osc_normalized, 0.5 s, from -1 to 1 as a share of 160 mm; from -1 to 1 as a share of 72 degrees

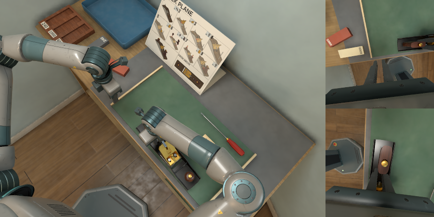R 530 -46 42, 0 0 -100, 96 -28 0, 15. L 548 185 162, 0 0 -100, -24 -97 0, 17. Base. Camera 324 -221 1012, 32 23 -92, 57 -82 0

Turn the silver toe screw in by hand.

[0.049, -0.017, 0.000, 0.000, 0.000, 0.000, 0.78, -0.002, 0.000, 0.001, 0.000, 0.000, 0.000, 0.73, 0.000, 0.000, 0.000]
